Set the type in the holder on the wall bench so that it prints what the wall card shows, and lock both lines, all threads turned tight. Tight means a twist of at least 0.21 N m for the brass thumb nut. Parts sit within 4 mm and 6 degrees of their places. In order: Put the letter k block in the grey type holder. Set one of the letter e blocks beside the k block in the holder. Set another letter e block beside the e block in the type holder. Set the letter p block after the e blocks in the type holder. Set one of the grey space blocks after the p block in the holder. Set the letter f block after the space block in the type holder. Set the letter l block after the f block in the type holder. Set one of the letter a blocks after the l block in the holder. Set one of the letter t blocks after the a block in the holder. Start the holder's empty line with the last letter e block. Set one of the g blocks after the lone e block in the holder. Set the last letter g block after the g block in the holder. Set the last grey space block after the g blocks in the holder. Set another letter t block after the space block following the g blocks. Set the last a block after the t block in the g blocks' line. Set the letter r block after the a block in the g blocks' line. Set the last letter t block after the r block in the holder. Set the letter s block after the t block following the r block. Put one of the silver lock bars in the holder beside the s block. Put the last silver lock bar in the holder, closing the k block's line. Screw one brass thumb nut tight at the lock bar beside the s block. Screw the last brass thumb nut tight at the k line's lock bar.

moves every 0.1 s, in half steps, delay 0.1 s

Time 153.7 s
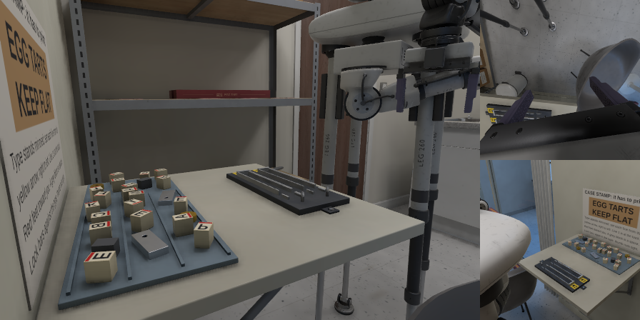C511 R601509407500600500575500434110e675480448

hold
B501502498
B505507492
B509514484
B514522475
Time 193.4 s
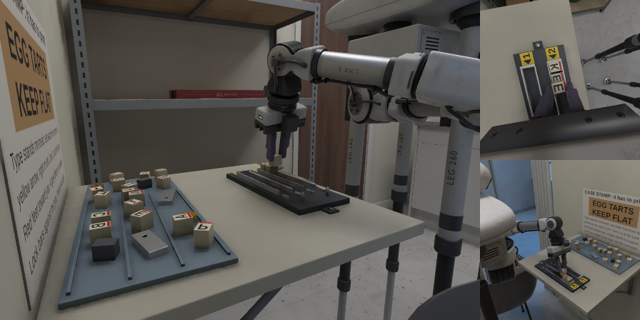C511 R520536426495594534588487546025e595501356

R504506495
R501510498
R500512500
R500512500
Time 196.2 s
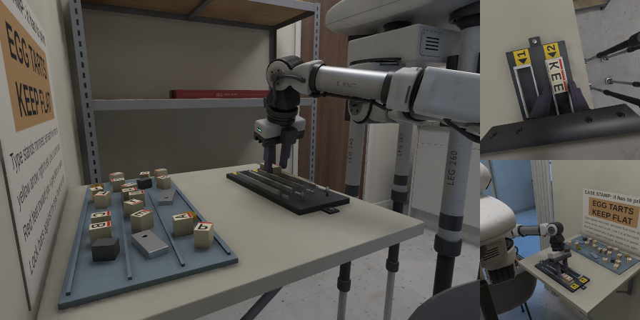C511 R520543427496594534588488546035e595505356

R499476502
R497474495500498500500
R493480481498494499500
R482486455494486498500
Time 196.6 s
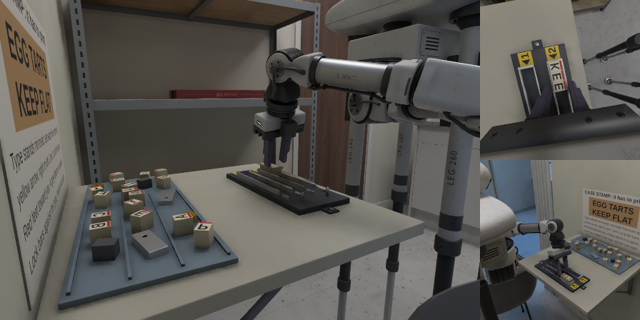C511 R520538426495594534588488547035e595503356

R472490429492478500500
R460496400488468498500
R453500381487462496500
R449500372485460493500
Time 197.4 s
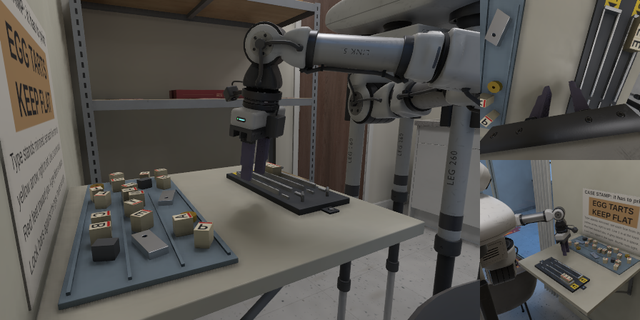C511 R503537383490598515556493583035e596494357

R447500371486458490500
R447500371488458490500
R448502375488460490500
R457508395490466491500
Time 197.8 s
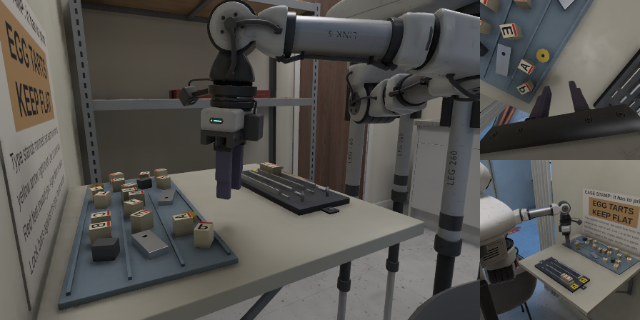C511 R493537357495600505529497596035e587488357

R468512421492474491500
R481512452495484496500
R489510476496492499500
R495508490498496499500
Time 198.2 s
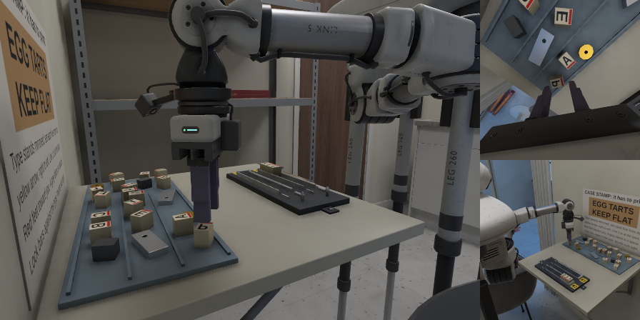C511 R487539343500600501513499599035e576487358

R497508497
hold
hold
hold
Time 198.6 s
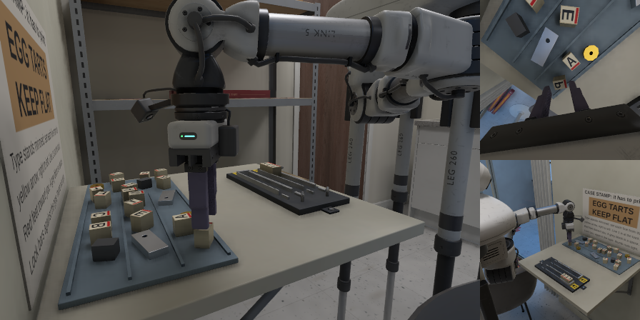C511 R486540342500600500512500599035e575488358

R499512502
R498526501
R498530501
R498522501500500500482
R500512500
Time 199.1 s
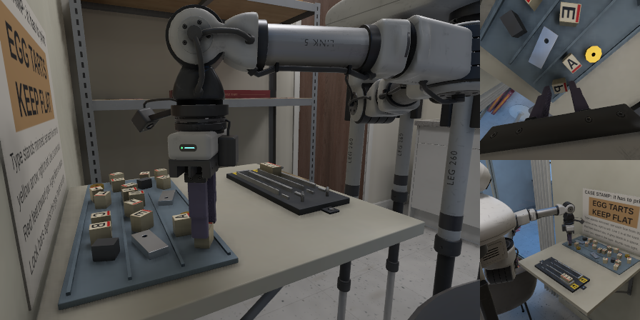C511 R486544342500600500512500599035e575489358

hold
hold
R500496500
R500472500
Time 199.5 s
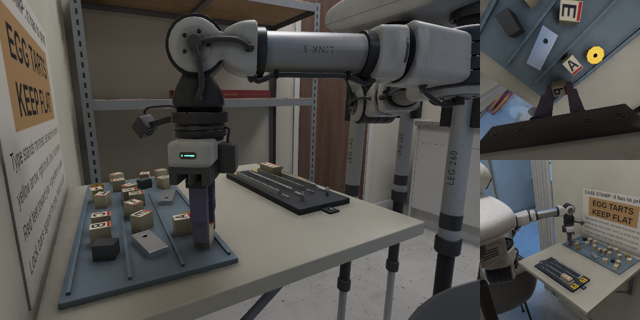C511 R486546342500600500512500599025e575490357

R501450502500500500490
R504448507500502500500
R509464517500506500500
R519478541500514500500
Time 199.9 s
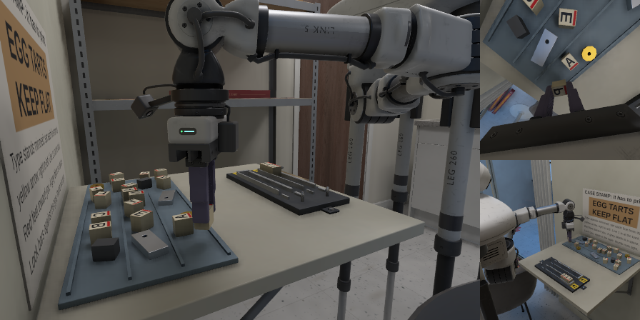C511 R486538343500600500512500599025e575486358

R530488568500524500500
R542494594500532500500
R552498612501538498500
R557500620501542498500e547504498
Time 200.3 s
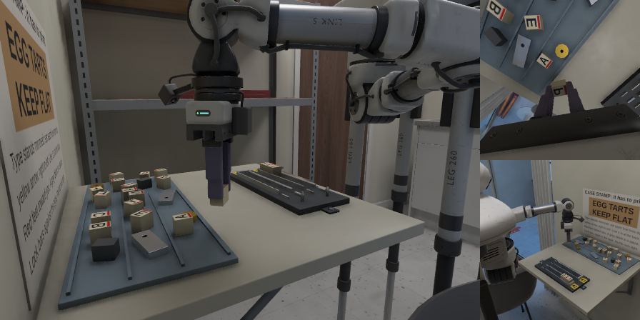C511 R492535355499600499527501596025e582484358

R557500622501544498500
R557500622502544499500
R556502624502542499500
R556502624502542499500
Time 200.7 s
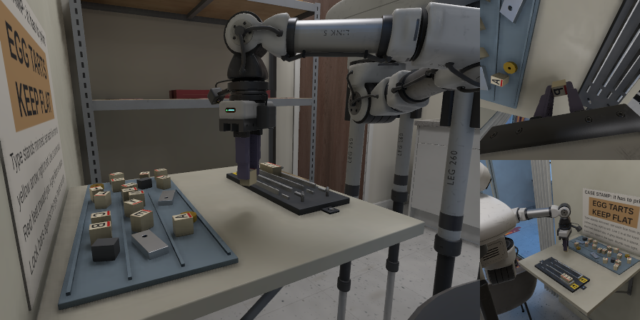C511 R503535380500600499555501584025e590484358

R557500622501542498500
R557500622501542498500
R554502619502542499500
R545502599502536499500
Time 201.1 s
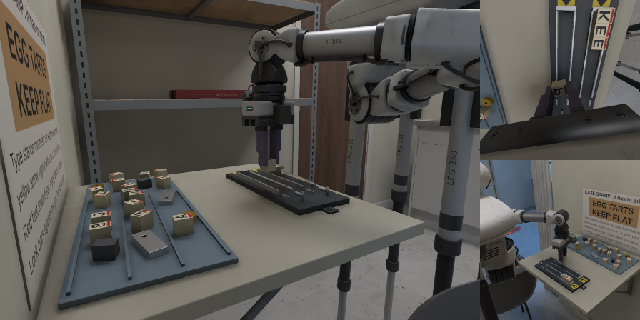C511 R515535405500600499577501564025e591483358

R534504575502526499500
R521506546502516501500
R511506524502508501500
R503506509
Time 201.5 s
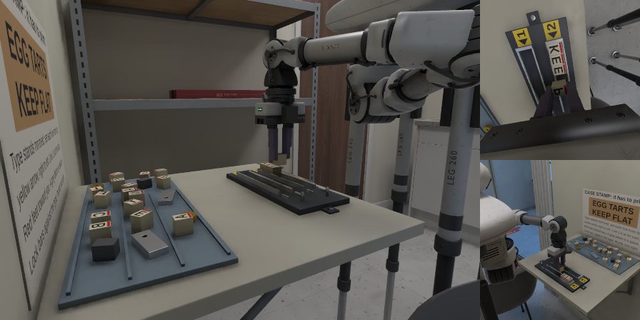C511 R522535421500600500588500548025e586483358

R499506504
hold
R500502500
hold
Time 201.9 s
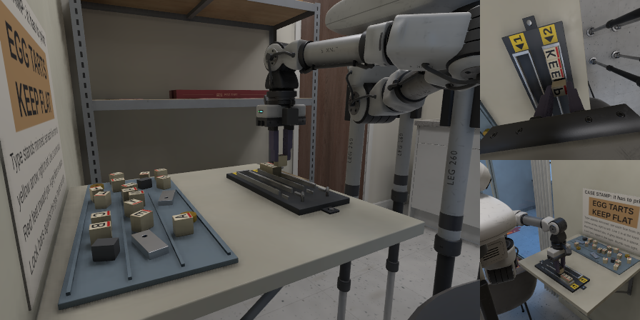C511 R523537422500600500588500547025e586483358

hold
R499510498500502500500
R499520498
R500528500
R499526502
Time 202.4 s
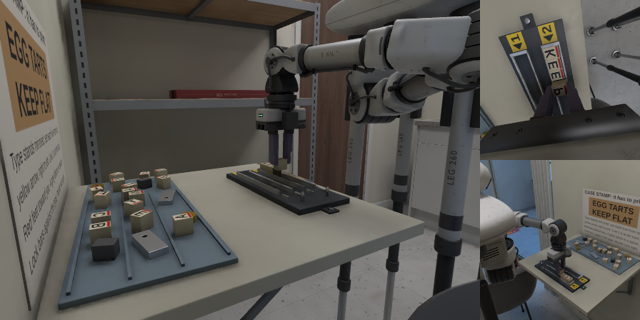C511 R522539422500600500589500546025e586484358

R499522504
R497516503
R498510501
R500506500
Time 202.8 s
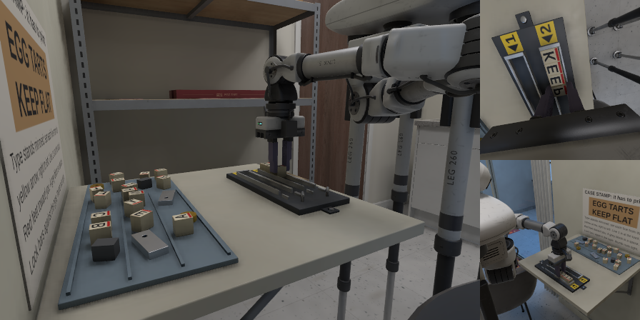C511 R522544423500600500589500546025e585486357

hold
R500502500
hold
hold
R500500500500500500510
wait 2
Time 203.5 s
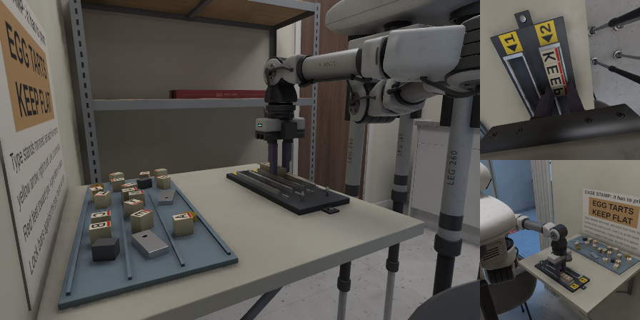C511 R522544422500600500589500546025e585487357

hold
R500496500
R500480500
R500466500
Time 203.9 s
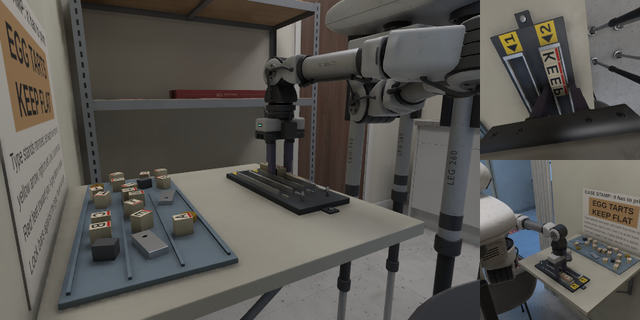C511 R522544423500600500589500546035e585487357

R494466498
R482476497498498499500
R458486493500494500500
R434492490500490500500
